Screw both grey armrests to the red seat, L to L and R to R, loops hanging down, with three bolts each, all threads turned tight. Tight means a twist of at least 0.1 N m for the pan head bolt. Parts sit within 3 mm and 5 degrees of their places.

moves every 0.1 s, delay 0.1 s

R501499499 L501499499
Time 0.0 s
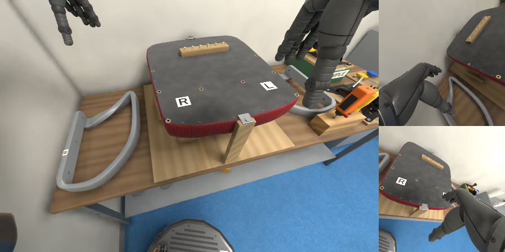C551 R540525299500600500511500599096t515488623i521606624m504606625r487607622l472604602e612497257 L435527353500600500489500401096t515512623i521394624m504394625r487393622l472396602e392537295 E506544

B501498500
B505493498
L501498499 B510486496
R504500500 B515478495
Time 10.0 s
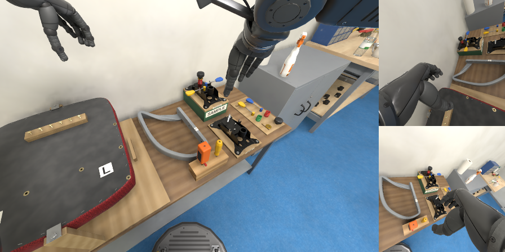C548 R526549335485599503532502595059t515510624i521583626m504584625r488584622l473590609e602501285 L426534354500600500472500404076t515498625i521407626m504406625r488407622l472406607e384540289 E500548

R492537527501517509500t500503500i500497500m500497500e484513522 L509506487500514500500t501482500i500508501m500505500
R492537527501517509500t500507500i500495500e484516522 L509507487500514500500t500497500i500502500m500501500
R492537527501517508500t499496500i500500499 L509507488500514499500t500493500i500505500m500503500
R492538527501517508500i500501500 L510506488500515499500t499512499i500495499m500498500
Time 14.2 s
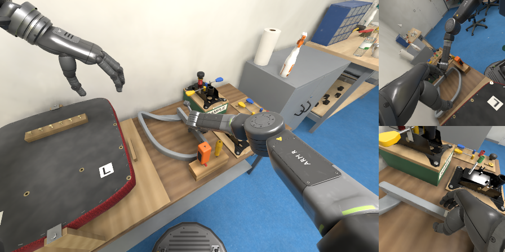C548 R508658388462590523581521555052t515513624i521581625m504581625r488581622l472583609e553573311 L443550331500600500404500473074t515498624i521409625m504408625r488407622l472406608e383554286 E500548

hold
Rt500505500i500495500m500495500r500495500l500494500
hold
Ri500495500m500495500r500495500l500494500
Rt500504500i500495500m500495500r500495500l500494500
Rt500504500i500495500m500495500r500495500l500494500
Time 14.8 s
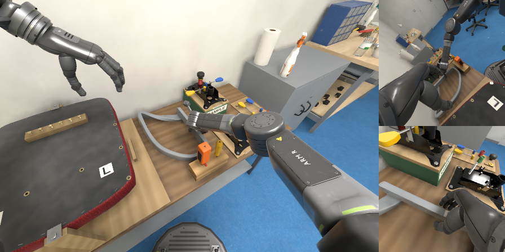C548 R508658388462590523581521555044t515518624i521576625m504576625r488577622l472577609e553573311 L443550331500600500404500473074t515498624i521409625m504408625r488407622l472406608e383554286 E500548

Ri500495500m500495500r500495500l500494500
Rt500504500i500495500m500495500r500495500l500495500
Rt500504500i500495500m500495500r500495500l500495500
Rt500504500i500495500m500495500r500495500l500495500
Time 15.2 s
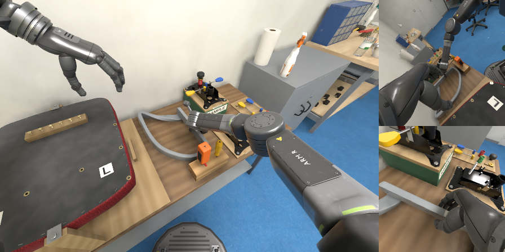C548 R508658388462590523581521555034t515521624i521570625m504570625r488571622l472570609e553573311 L443550331500600500404500473074t515498624i521409625m504408625r488407622l472406608e383554286 E500548

Rt500504500i500495500m500495500r500495500l500495500
Rt500504500i500494500m500495500r500495500l500495500
Rt500504500i500494500m500495500r500495500l500495500
Rt500504500i500499500m500494500r500495500l500495500
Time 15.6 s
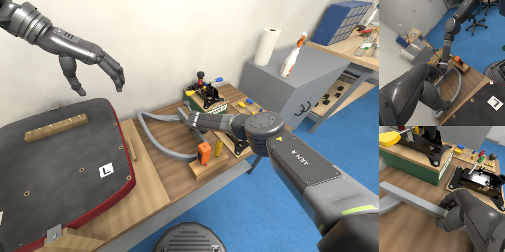C548 R508658388462590523581521555023t515526624i521564626m504564626r488564622l472564609e553573311 L443550331500600500404500473074t515498624i521409625m504408625r488407622l472406608e383554286 E500548

Rt500504500m500500499r500495500l500495500
Rt500506499i500495499m500498499r500494500
Rt502518494i500488496m500495497r500497499
Rt503529489i499483494m500491497r501494498l501498500
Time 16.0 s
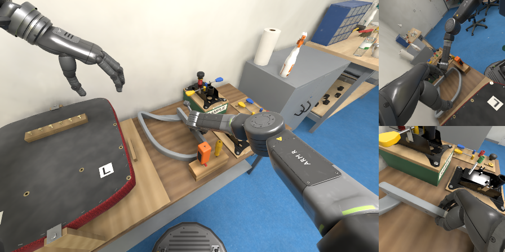C548 R508658388462590523581521555019t515528625i521562626m504562625r487560622l472558609e553573311 L443550331500600500404500473074t515498624i521409625m504408625r488407622l472406608e383554286 E500548

Rt504532487i499483494m500492497r501493497
Ri499483494m500492497r501494498l501498499
hold
Rt503532487i499483493m501492497
Rr500495498l500499500
hold
R501492499500501499500e498493502 L503499501500499500500
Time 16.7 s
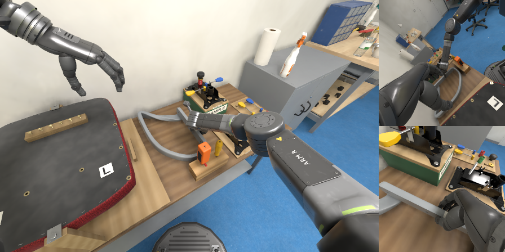C548 R508658388462590523581520555015t515529624i522559625m504560625r488559622l472557609e553573311 L443550331500600500404500473074t515498624i521409625m504408625r488407622l472406608e383554286 E500548

R500482499502501497500e499485505 L505501505499497501500
R497470498504500493500 L507503510499494502500
R494464495505500489500e497482504 L509504513500493503500
R490459493507500487500e492485504 L511504515500492503500
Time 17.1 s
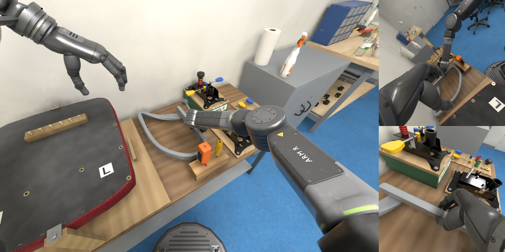C548 R508652388467591525582515555015t515529624i522559625m504560625r487559622l472557609e553567313 L445551333499600499405499469074t515498624i521409625m504408625r488407622l472406608e384554287 E500548

R488461491508500487500e491490502 L511505515499492503500
R488465491508500487500e489495500 L511505515499491504500
R489469492508499488500e488498500 L511505516500491504500
R488472492509498489500e489500499 L512505516500492503500
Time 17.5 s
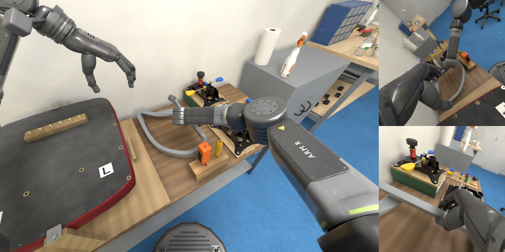C548 R504637386485592535583492556015t515529625i522559625m504559625r487559622l472557609e550563313 L448553340494600497409494458074t515498624i521409625m504408625r488407622l472406608e388553292 E500548

R489475492510497489500e491502498 L511505516500492503500
R488476491510496489500e490503498 L511504516500491503500
R489478492510496489500e490504498 L511505516499491503500
R489479491511496490500e491504498 L511505516499492503500
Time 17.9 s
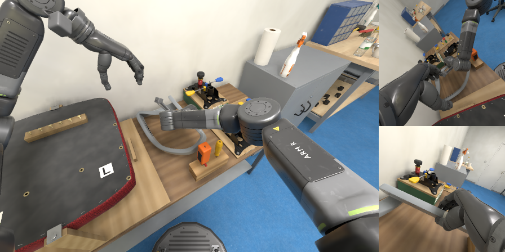C548 R499626383500588547577470557015t515529625i522559625m504559625r487559622l472557609e545563313 L452556348490599496416489447074t515498624i521409625m504408625r488407622l472406608e393552296 E500548

R489479490511495490500e492505498 L511504516500492504500
R490478489511495491500e494505498 L511504516500492504500
R490478488511495491500e495505498 L511505515500492503500
R490478488512495492500e496505498 L511505515500492503500
